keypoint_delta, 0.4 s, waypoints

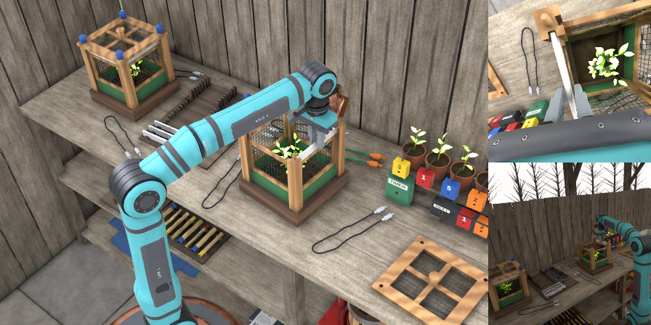R 110 1197 1333, 0 100 0, -71 0 70, 19. Base. Camera 2298, -6 69 73, 100 9 0

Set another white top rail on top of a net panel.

R494446506499500499500500500 B500500500
